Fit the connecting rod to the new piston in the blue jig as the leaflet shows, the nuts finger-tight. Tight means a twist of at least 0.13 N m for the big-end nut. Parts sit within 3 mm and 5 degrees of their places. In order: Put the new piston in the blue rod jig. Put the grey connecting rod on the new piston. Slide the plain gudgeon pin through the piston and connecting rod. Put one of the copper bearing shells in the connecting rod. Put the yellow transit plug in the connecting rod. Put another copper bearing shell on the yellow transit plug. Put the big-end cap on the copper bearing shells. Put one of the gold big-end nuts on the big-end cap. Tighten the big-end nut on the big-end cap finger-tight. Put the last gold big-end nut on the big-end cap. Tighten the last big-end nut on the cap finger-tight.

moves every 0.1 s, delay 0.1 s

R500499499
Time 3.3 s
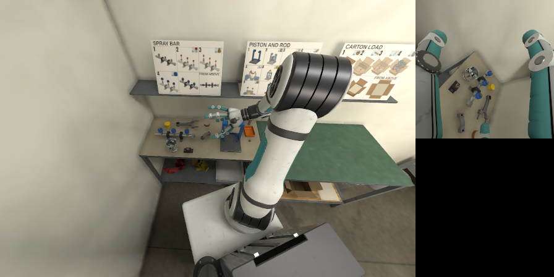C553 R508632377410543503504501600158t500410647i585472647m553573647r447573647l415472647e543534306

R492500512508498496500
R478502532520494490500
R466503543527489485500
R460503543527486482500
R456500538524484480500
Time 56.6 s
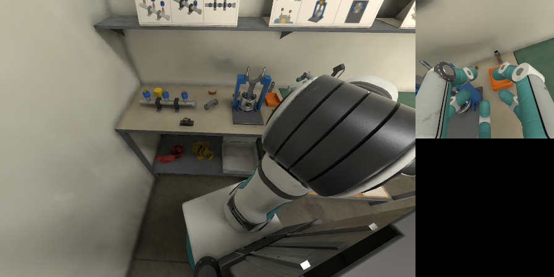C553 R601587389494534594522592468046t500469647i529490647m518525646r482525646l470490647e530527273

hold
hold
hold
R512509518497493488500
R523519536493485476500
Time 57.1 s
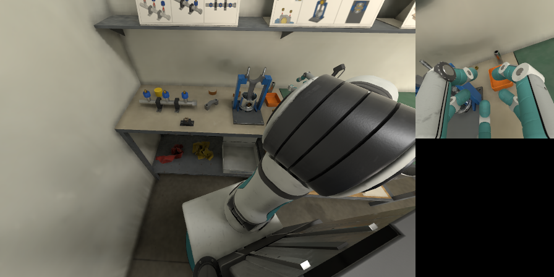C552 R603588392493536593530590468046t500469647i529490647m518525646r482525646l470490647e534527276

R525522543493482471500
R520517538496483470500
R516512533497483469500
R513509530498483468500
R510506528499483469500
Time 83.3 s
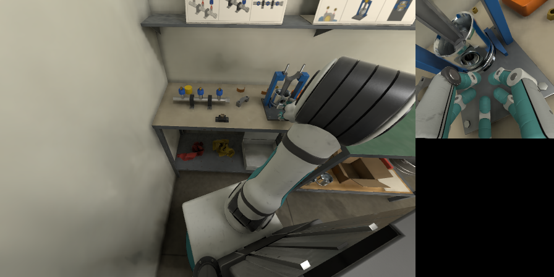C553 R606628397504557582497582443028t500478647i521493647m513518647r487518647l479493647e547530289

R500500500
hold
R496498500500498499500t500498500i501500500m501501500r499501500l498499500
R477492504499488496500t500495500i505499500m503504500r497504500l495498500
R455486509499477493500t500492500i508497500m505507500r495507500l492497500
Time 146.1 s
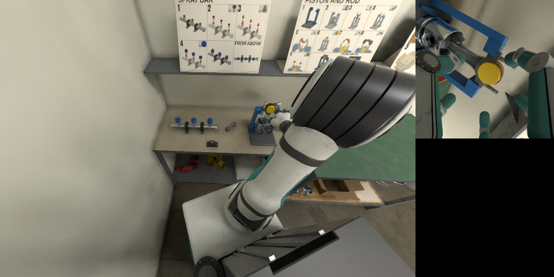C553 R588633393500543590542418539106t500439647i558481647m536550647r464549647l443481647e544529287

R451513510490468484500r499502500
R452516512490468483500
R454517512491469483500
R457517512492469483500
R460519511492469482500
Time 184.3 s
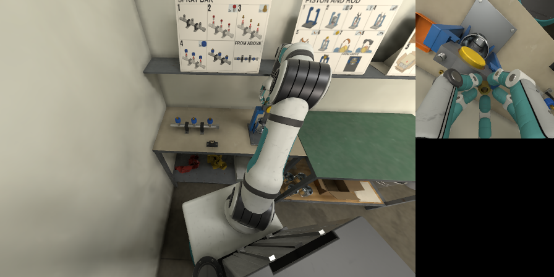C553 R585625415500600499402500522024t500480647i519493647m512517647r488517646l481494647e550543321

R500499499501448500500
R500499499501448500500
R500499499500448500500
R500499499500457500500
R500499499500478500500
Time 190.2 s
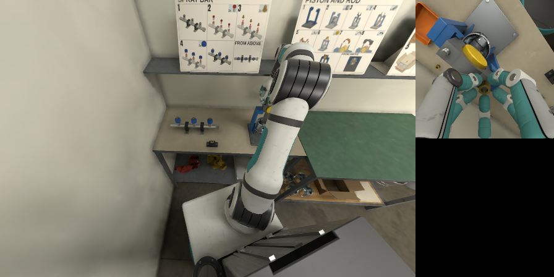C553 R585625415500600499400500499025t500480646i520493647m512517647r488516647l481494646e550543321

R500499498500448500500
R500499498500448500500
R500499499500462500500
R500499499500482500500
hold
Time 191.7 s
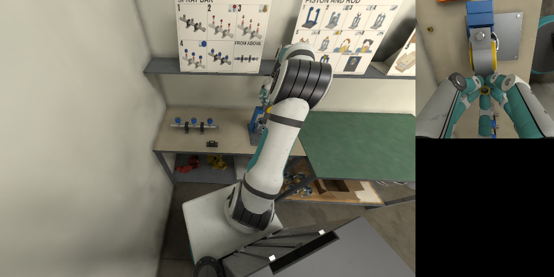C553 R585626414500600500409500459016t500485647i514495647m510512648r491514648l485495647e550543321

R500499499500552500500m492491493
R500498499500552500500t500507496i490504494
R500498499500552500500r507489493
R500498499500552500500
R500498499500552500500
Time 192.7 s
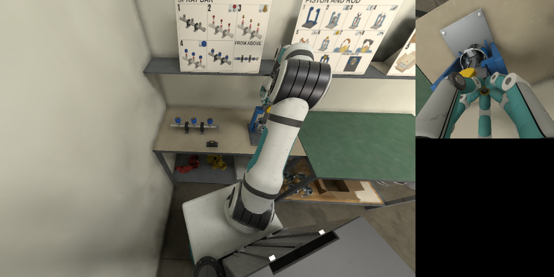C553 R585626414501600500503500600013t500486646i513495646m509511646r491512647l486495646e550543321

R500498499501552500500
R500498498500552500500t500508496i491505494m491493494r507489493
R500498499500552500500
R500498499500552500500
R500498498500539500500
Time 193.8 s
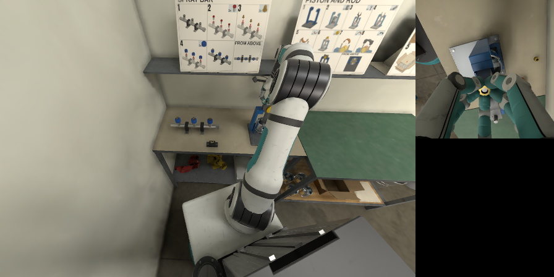C553 R585626414500600499595500531014t500486646i514496646m509512646r491513647l486495646e550543321

R500497499501495500500t500499500i500500499m500500499r500501500l499500500
R500498499501491500500i500500499m500500499
R500499499501478500500t500499499i501500499m500501499r499500499l499500499
R500499499500462500500t500499500i502500500m501502500r499501500l499500500
R500499499500451500500t500497500i504499500m502503500r498502500l497499500
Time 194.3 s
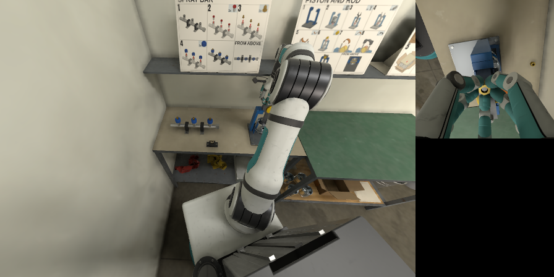C553 R585626415500600501584500554017t500483646i515495646m510513646r490514647l484494646e550542321

R500499499500448500500t500497500i502499500
R500499498500448500500l498500500
R500499499500448500500i501499500r499501500
R500499499500448500500
R500499499500448500500
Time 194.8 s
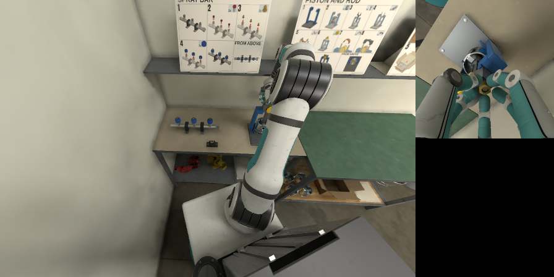C553 R585625415500600500505500600024t500480646i518494646m512516646r488516647l481494646e550543321

R500499499500448500500i501500500m500501500l499500500
R499499499500448500500i501500501
R499499499500448500500
R500499499500448500500
R500499499500448500500m500500501
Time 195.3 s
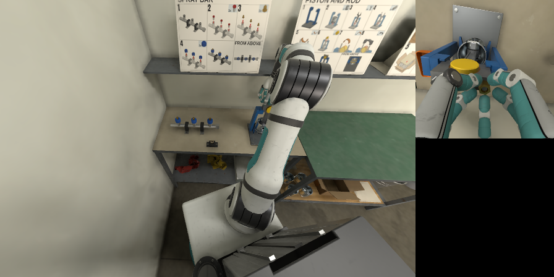C553 R585625415499600500427500568024t500480646i519494647m512516646r488516647l481494646e550543321

R500499498500448500500
R500499498500448500500t500499500
R500499499500448500500
R499499499501448500500
R499499499501448500500
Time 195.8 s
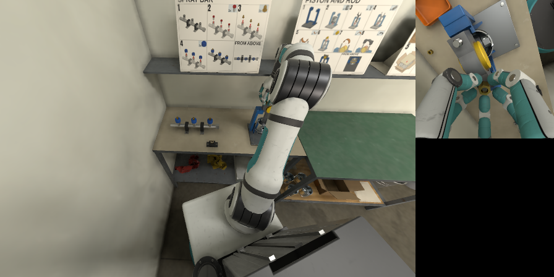C553 R585626415500600499405499469025t500479646i519494647m512517647r488516647l480494646e550543321

R500498499500454500500
R500499499500473500500
hold
hold
R500499498501503500500i499501500m499499500r501499500
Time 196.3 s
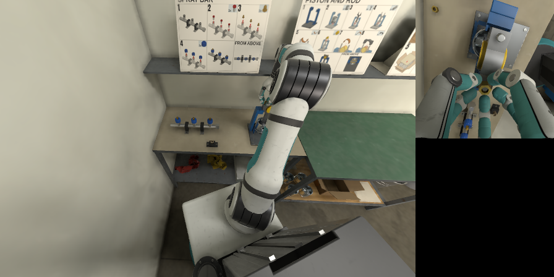C553 R585626415500600499434500425025t500479646i519494647m512516647r488516647l480494646e550543321

R500500498501505500500t500504501i495502500m497496500r503496500l503501501
R500500499500507500500m497495500r504496500l504501501
R500500499500512500500t500505500i494502500m497495500r504495500l505502500
R500500499500527500500t500506499i495501499m497496499l506502499
R500499499500543500500t500504498i495501497m497496497r503496497l505502497
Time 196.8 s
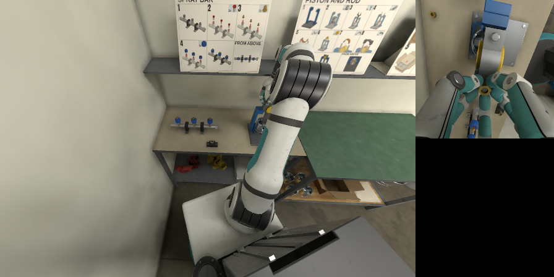C553 R585626414500600500425500433016t500483647i515495647m509513647r491513647l484495647e550543321

R500499499500550500500t500506496i492503494m494493494r505492494l509502494
R500499499500552499500t500508495i488504492m492490492r507488491l513503492
R500498499500552499500i489504493l512502493
R500498499500552500500i490504494r506489493
R500498499500552500500m492492494r505490494
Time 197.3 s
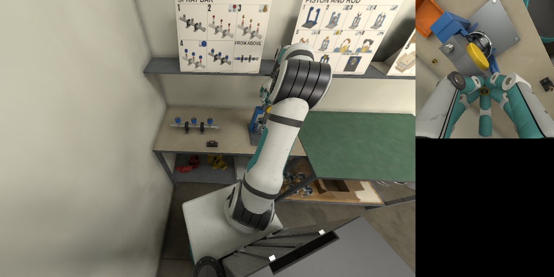C553 R585626414501600500403501525013t500485646i513495646m509511646r492512646l485496646e550543321

R500498499500552500500i490505494
R500498499500552500500
R500498499501552500500
R500498499500552500500
R500498499500552500500
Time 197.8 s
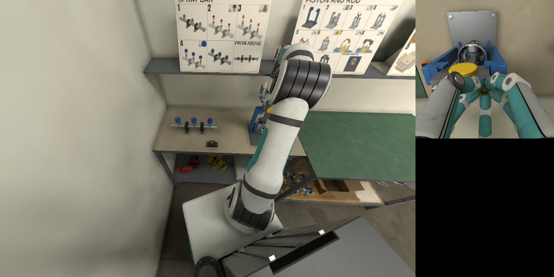C553 R585626414500600500465500594013t500485646i513496646m509511646r492512646l485496646e550543321

R500498499500552500500m492492494r505489493l512501494
R500498498500552500500
R500498498500552500500
R500498498500552500500
R500498498500553500500
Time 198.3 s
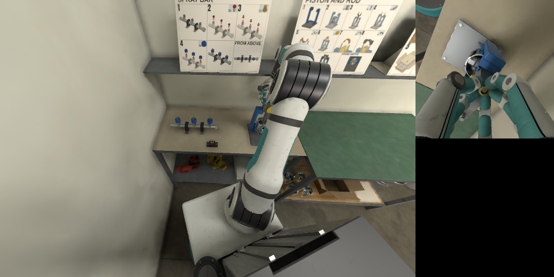C553 R585626414500600499549501587013t500485646i513496646m508511646r492512646l485495646e550543321

R500498498500552500500
R500498499500539500500
R500498499501518500500
hold
hold
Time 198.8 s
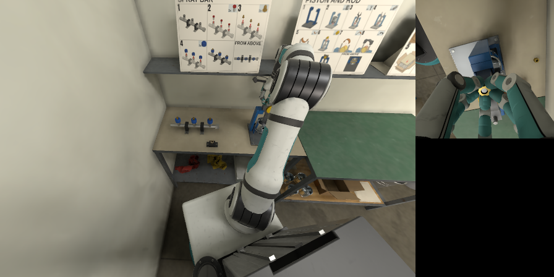C553 R585626414499600500595501531013t500485646i513496646m508511646r492512646l485495646e550543321

R500497498500499499500t500505497i493503496m494495496r503492496l509501496
R499496498500497499500t500502499i498501499m498498499r501498499l503500499
R499496498500493499500t500499500i501500500m500501500r500501500l499500500
R500496499500487500500
R500497499500472500500m500500499r500500499l499500499
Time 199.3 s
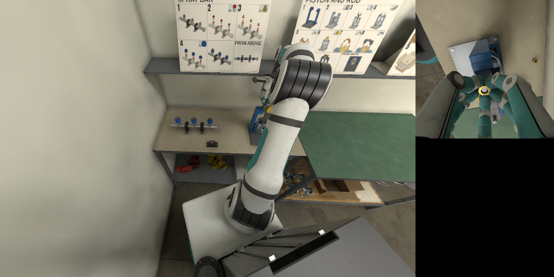C553 R585626414500600500592500538016t500483647i515496647m509512647r491513647l484495647e550542320

R500499499500457500500t500499499i500499499m501500499r499501499
R499500498500449500500t500497499i502498499m502502499r498503500l497499500
R499500498500448500500i502498499m503502499
R500499499500448500500t500498500m502502500
R500499499500448500500r499501500
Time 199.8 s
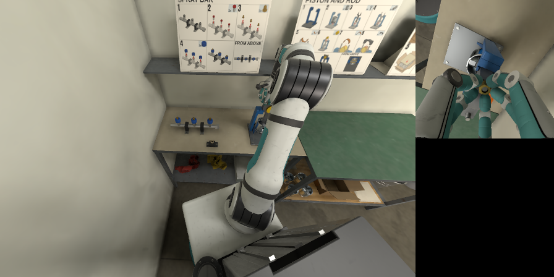C553 R585626414500600500535500594022t500480646i517494646m511514645r490515646l481494646e550542321

R500499499500448500500i501500501m501502501
R500499499500448500500t500500501i501500501
R500499499500448500500i501500501r499501501
R500499499500448500500
R500499499500448500500
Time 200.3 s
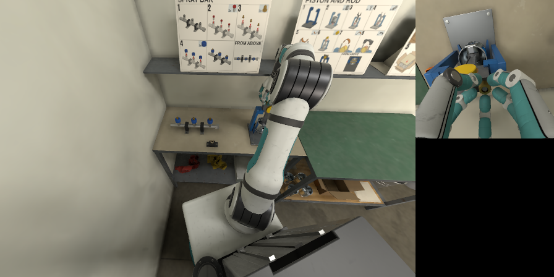C553 R585626414500600500451500587024t500480647i519494646m512516646r489516646l481494646e550543321

R500499499500448500500
R499499499501448500500
R499499498501448500500
R500499498500448499500
R500499499500448499500
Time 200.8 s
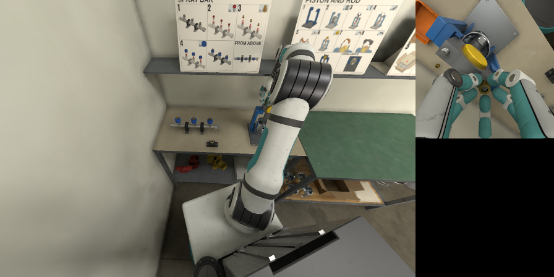C553 R585626414499600500400499499025t500480647i519494647m512516646r488517647l481494646e550543321

R500499499500448500500
R500499499500448500500
R500499499500461500500
R499499499500482500500
hold
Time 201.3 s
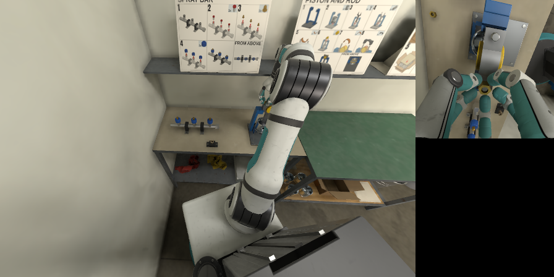C553 R585626415500600500433500426025t500480647i519494647m512516646r488517647l481494646e550543321

hold
Rt500501500r500499500
R500500499501502500500t500504500i496501500m498498500r502496500l503501500
R500500499501505500500t500506500i495501500m497497500r503495500l504501500
R500500498500507500500t500506500i495502500m497496500r504495500l505501500
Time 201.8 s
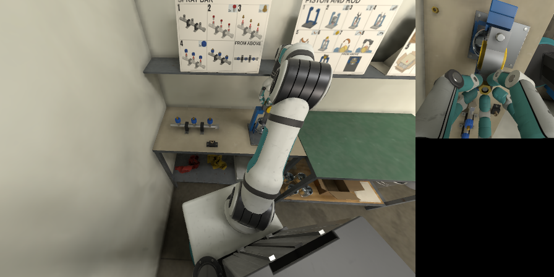C553 R585626415500600500431500427019t500483647i517494647m511515647r490514647l483494647e550543321

R500499498500511500500t500505499i495502499m497496500r503495499l505501500
R500500499500527500500t500500499i500500499m497496500r501498499l505502500
R500500499500543500500t500504498i495502497m498497498r503495497l503501498
R500500499500550500500t500508496i490503495m495493495r506492495l507502495
R500499498500552500500t500511494i486505492m493490492r508489492l511503492
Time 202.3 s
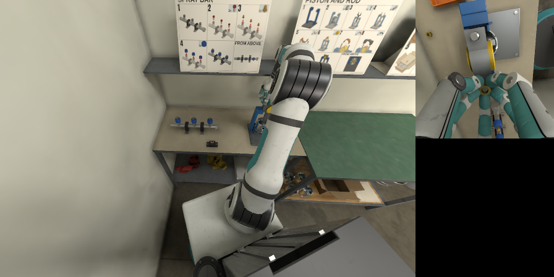C553 R585626415500600500406500467015t500485647i515494647m509513647r491512647l486496647e550543321

R500499498500552500500t500510495i487505493
R500499499500552500500l510503494
R500498499500552500500
R499498499500552500500m495489493
R499498499501552500500
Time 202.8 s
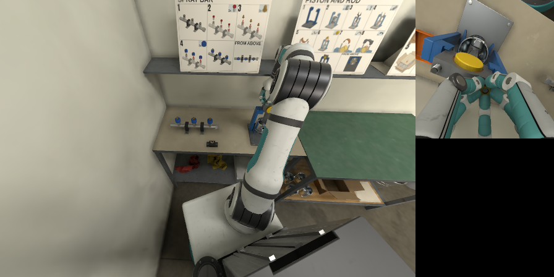C553 R585626414500600500419500559013t500486647i514495646m508513646r492512647l487496646e550543321

R499498499501552500500
R500498499500553500500
R500498499500553500500
R500498499500552500500
R500498499500552500500
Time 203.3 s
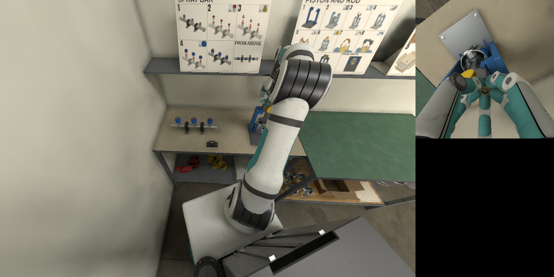C553 R585626414500600500513500599013t500486647i514495647m509513646r492512646l487496646e550543321

R500498499500552500500i488506493l509501495
R500498499501552500500
R500498499501552500500
R500498499500552500500
R500498499500539500500
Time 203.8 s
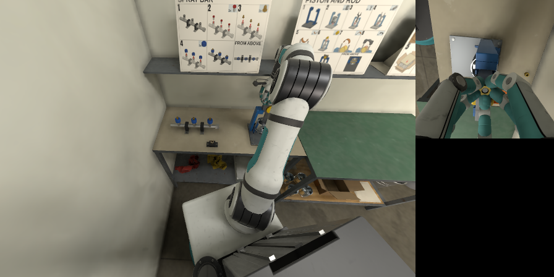C553 R585626414500600500589500546013t500486647i514495647m509513646r492511646l487495646e550543321

R500498499500518500500
hold
hold
R500497499501499499500t500507497i491505496m496492496r505493496l506501497
R500496499501497499500t500502499i497501499m499498499r502498499l502500499
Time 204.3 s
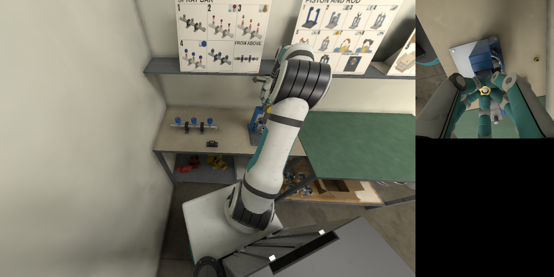C553 R585626414500600500595500532013t500486647i515495647m509513646r492511647l487495646e550543321

R500496498500493500500t500499500i500500499m500501500r500501500l499500500
R500497498500487500500i500500499
R500498499500471500500t500499499i500500499m501500499r500501499
R499499499500455500500i501500499m501500499r499501499l499500499
R499499499500448500500t500497500i503499500m503502500r498503500l497499500
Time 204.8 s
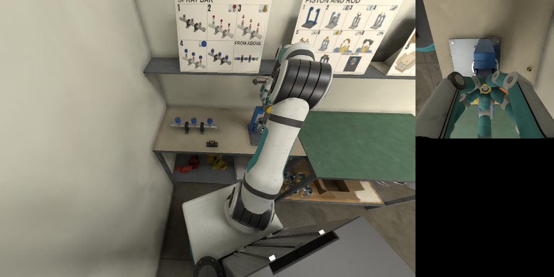C553 R585626414500600500573500568017t500484647i516494647m510515646r490513647l485495646e550543321

R500499499500447500500t500496500i504499500m503503500r497504500l495499500
R500499499500447500500t500497500i502499500m502502500r498503500l496499500
R500500499500447500500t500498500i501500500l498499501
R500499499500446500500l499500501
R500499498500446500500
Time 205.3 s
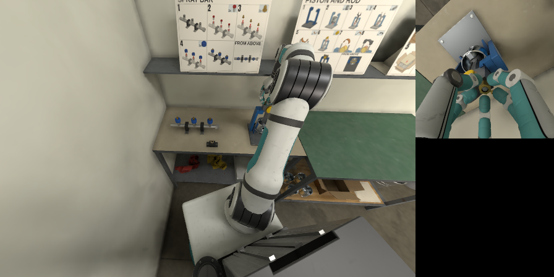C553 R585626415500600500483500599025t500480647i519493646m512517646r488517646l481494646e550543321

R500499498500447500500m500500501
R500499499500447500500
R500499499500450500500
R499499499500468500500
hold
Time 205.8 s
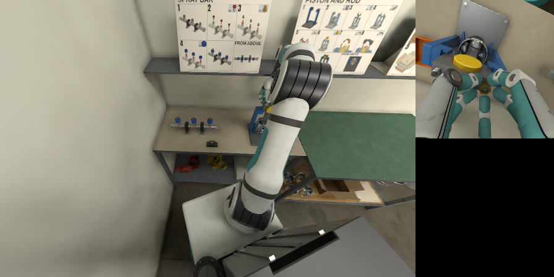C553 R585626414500600500414500552025t500480647i519494646m512517647r488517646l481494646e550543321

hold
hold
R500500499t500504500i497501500m498497500r502497500l503501500
R500502499501501500500t500506500i496502500m497495500r503496500l505501500
Ri495502500m497495500r503496500
R500499499500502500500t500506500i495502500m496495500r503496500l505502500
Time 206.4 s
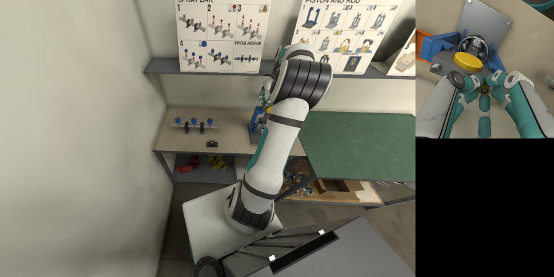C553 R585626415500600501414499551017t500484647i516495647m510513647r490514647l484495647e550543321

Rt500501500i495501500m499499499l505502500
R500499499500501500500t500502499i498501499m497497498r502498499l502501499
R500500499500501500500t500510494i488504492m491488491r508489492l512504492
R500500499500502500500t500518489i478508484m485479484r514480484l522507484
Rt500522485i472509478m481475477r518476478l528509478
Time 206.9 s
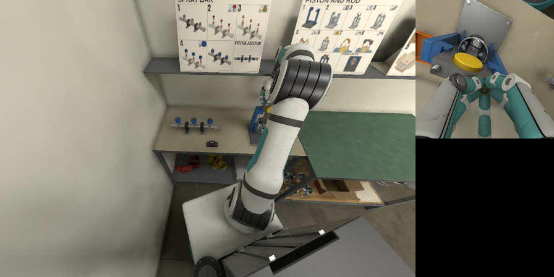C553 R585626415500600500415500553014t500486647i513495646m509512647r491512647l486496646e550543321

R499498499501502500500t500521486i473509479r517477479l527508480
R499498499501505500500t500520487i474509480m480478479r518478480
R499498499500510500500
R499498499500516500500
R499498499500522500500
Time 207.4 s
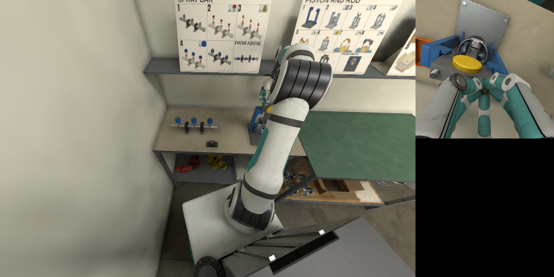C553 R585627415500600500422500563012t500487646i512496646m510510646r491511646l487496646e550543321

R500498499500528500500m479479480
R500498499500531500500
R500498499500533500500
R499498499500533500500m478480479r518478480
R500498499500533500500
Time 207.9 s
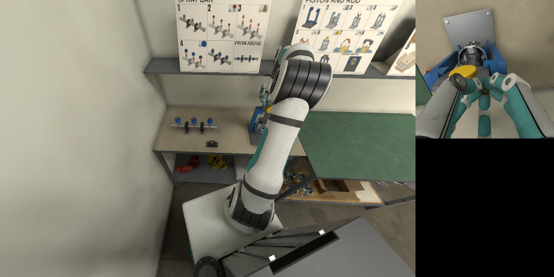C553 R585627414500600500466500594012t500487646i512496646m510510646r491512646l487496646e550543321

R500498499500533500500
R500499499500534500500i474510480m475481479l526506480
R500499499500534499500i475511480m473483479l526504481
R500499499500534499500
R500499500500531500500i475513481m469486479r515475480l527501482
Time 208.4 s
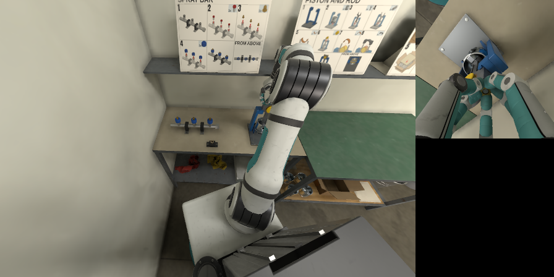C553 R585627414500600500533500595013t500488646i512493645m515505646r494514646l488499645e550543321

R500499500500520500500i476514481m468488479r513474480l527499482
Rt501519488i476515481m468490480l527498482
Rt501519488r512474480l527497482
Rt501519488i477516481m467491480r512473480l528496481
R500498500t501514491i482512487m474491485r510480486l521501487
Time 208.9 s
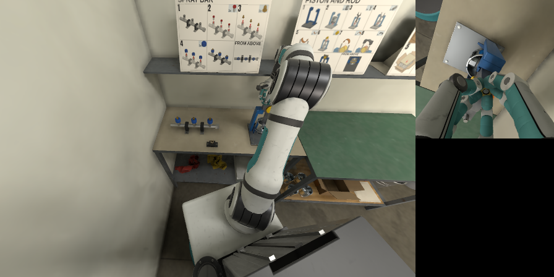C553 R585627414500600500548500588012t500488646i512493645m514505645r495514646l488498645e550543321

R500497500t500505497i493504496m493496496r503492496l508500496
R500495500501500500500t500499500i500499500m501500500r501500500l500501500
Rm500501500r500501500l499500500
Rt500500499i500501499
Ri500501499m499501500r500501499l500500499
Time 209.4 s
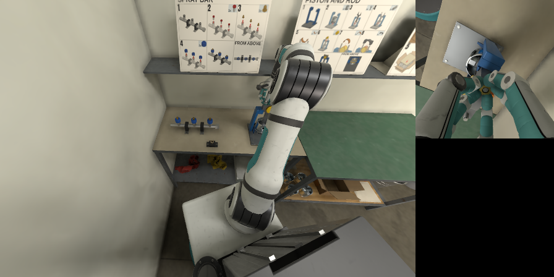C553 R585626415500600500548500588017t500485647i513491646m516506646r494515647l485498646e550543321

R500498499500499500500t500499499i502501499m501503499r498502499l498500499
Rt500496499i505501499m501507499r496503499l496498499
R500499499500499500500t500495500i507502500m499509500r495502500l495497500
Ri505501501m497507501r496500501l497497501
Ri502501501
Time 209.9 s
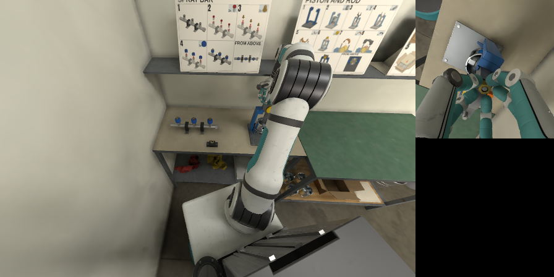C553 R585626415500600500547500588025t500480646i519493646m514514646r489518646l481495646e550543321

Rm498502501
hold
hold
hold
R500500499
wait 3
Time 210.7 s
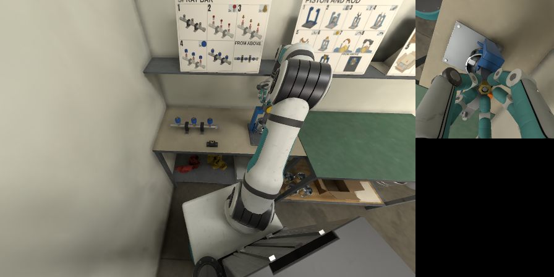C553 R585626415500600500547500588025t500479646i520494646m512516646r488517646l481494646e550543321

R499500499t500503500i498501500m498498500r501497500l503500500
R499501499500501500500t500504500i496501500m497496500r502496500l504501500
R500501499500502500500t500504500m497496500r503496500l504501500
Rt500504500i496501500m497496500r503496500l504501500
R500499499501501500500t500504500i496501500m497496500r503496500l504501500
R500499499501501500500t500499500i498501500m499500500r503496500l505501500
